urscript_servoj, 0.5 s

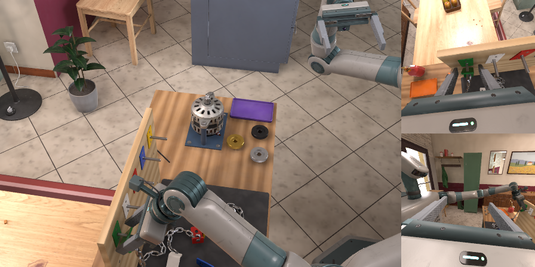R joints 59 35 0 126 -51 74 3, 383 -130 538, -16 98 -7, 98 15 -13, 128. L joints 86 38 -59 65 -119 81 22, 878 395 293, 57 1 -82, 2 -100 0, 63. Torso joints 728. Base. Camera 608 865 1203, 13 -67 -73, -98 -19 0
servoj([1.0284, 0.6103, -0.0068, 2.2019, -0.8919, 1.2975, 0.0608]) # right
rq_move(0) # right
servoj([1.4994, 0.6675, -1.0381, 1.1338, -2.0824, 1.4128, 0.3841]) # left
rq_move(130) # left
set_torso([0.728])
set_base([0.000, 0.000, 0.0000])

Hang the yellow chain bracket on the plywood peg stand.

servoj([1.5273, 0.7809, -1.0095, 1.4253, -2.0434, 1.5594, 0.5327]) # left
rq_move(138) # left
set_base([0.000, 0.000, -0.0002])
